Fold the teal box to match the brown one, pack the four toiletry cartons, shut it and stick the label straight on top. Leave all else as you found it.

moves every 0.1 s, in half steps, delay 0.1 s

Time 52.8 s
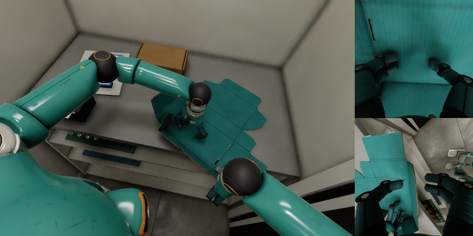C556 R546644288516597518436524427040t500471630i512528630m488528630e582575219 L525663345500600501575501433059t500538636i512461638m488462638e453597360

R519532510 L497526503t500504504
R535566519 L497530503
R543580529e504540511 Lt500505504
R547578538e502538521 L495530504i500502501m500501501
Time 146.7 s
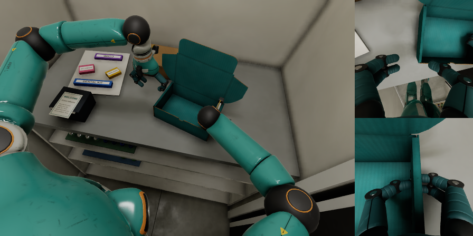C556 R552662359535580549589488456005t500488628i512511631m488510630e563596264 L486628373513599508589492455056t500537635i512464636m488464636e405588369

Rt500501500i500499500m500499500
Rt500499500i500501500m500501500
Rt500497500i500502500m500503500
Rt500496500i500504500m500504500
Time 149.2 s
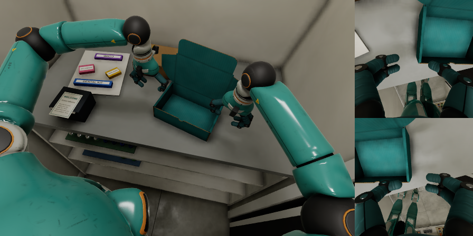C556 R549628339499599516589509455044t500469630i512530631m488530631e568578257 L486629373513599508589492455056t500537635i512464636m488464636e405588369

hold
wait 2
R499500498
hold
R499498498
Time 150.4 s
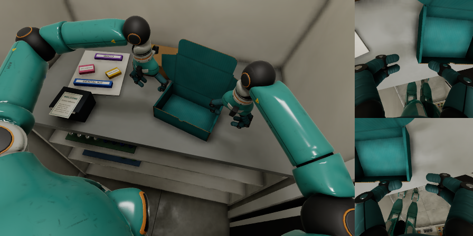C556 R549628339499599516589508455044t500469630i512530631m488530631e568578257 L486629373513599508589492455057t500538635i512464636m488464636e405588369

Lt500531509i500468508m500468508
Lt500523504i500479504m500478504
Li500489501
Lt500507499i500495500m500495500
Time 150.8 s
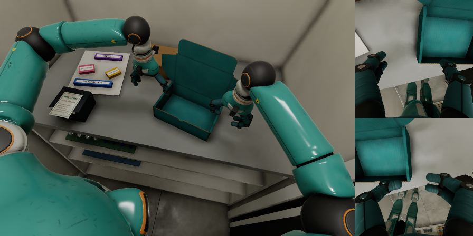C556 R549628339499599516589508455044t500469630i512530631m488530631e568578257 L486629373513599508589492455120t500569647i512431647m488431647e405588369

Lt500504499
Li500498499
Lt500499500i500501500m500501500
L488522507501504502500t500490500i500510500m500510500
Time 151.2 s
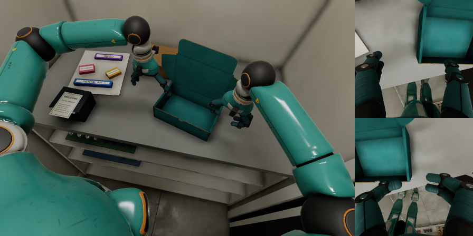C556 R549628339499599516589508455044t500469630i512530631m488530631e568578257 L486629373513599508589492455126t500575646i512426647m488426647e405588369

L471550520499508503500t500488500i500511500m500512500
L447548535497514503500t500489499i500510499m500510499
L428522547498520505500t500492499i500510499m500510499
L419504552497522508500t500494500i500510500m500510500
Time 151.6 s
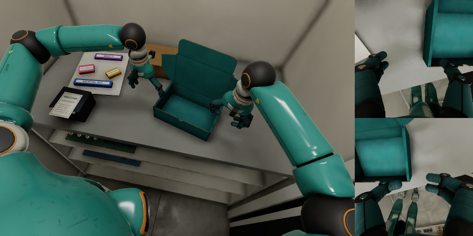C556 R549628339499599516589508455044t500469630i512530631m488530631e568578257 L479636377511599506586494449108t500563646i512438647m488438647e399590368

L417500553497524508500t500494500i500512500m500512500
R500502500 L416500555497524508500t500494500i500512500m500512500
L418500555497524508500t500493500i500511500m500511500
L418500555497524508500t500493500i500505500m500505500
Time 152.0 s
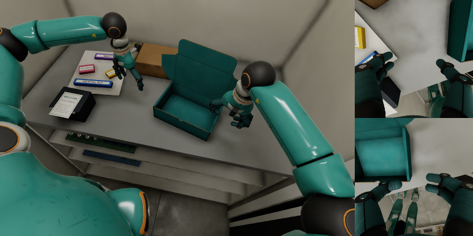C556 R549628339499599516589508455044t500469630i512530631m488530631e568578257 L461637389507600503576497435088t500556646i512450647m488451647e386586364

L418498555497524508500t500492500i500505500m500505500
L418498555497524508500t500491500
L420500554498524507500t500501500
L417502553498524507500t500502500i500501500m500501500
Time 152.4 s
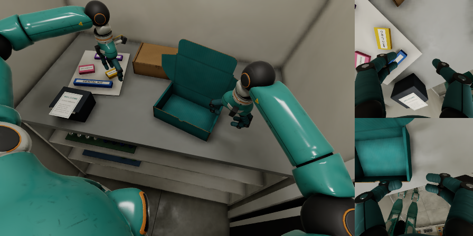C556 R549628339499599516589508455044t500469630i512530631m488530631e568578257 L442637401501600499563499422072t500547646i512457647m488457647e379583361

L416500554497524508500t500497500
L420500554497524508500t500495500
L420500554498524507500t500499500i500501500m500501500
L418500555499524509500t500494500i500506500m500506500
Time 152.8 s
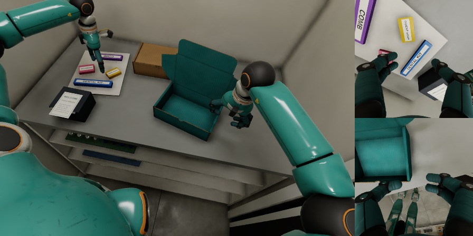C556 R549628339499599516589508455044t500469630i512530631m488530631e568578257 L424637413496600497548499412070t500545646i512458647m488458647e376582359

L418502555499524509500t500498500i500501500m500501500
L435520544498520507500i500499500m500499500
L458544529498514505500
L474544516499508503500
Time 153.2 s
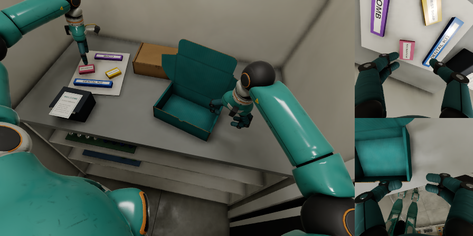C556 R549628339499599516589508455044t500469630i512530631m488530631e568578257 L406639424490599497533500405064t500542646i512460647m488460647e377584360

L486526509501504502500
L495510504
hold
hold
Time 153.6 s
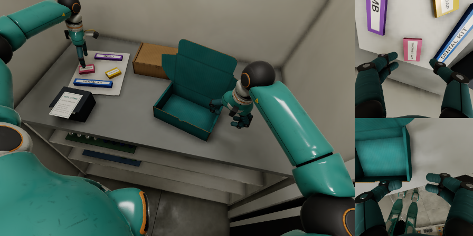C556 R549628339499599516589508455044t500469630i512530631m488530631e568578257 L402645427488599496529500404066t500542646i512459647m488459647e378587361

hold
hold
hold
L500496500
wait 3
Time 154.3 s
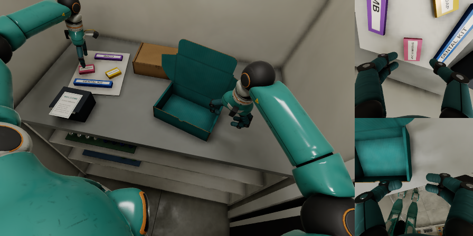C556 R549628339499599516589508455044t500469630i512530631m488530631e568578257 L403645427488599497529500404066t500542646i512459647m488459647e378587361

L496522501
L493542505499502498500
L493552503
L496548501
